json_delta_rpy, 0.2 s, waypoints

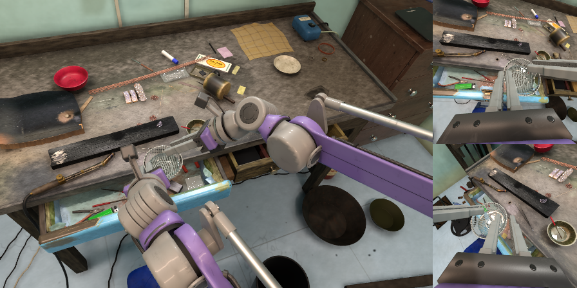R 644 -381 108, 71 21 -67, 4 -97 -26, 20. L 671 -305 102, 45 -59 -67, -60 -75 26, 5. Camera 426 -12 720, 17 -57 -81, -91 -40 9

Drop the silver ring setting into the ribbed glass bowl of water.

{"right": {"position": {"x": 6.4, "y": -8.1, "z": 15.4}, "rotation": {"roll": -2.0, "pitch": 0.4, "yaw": -1.3}, "grip": 0.33}, "left": {"position": {"x": -0.4, "y": 0.2, "z": 0.8}, "rotation": {"roll": -0.1, "pitch": 0.1, "yaw": 0.0}, "grip": 0.00}}
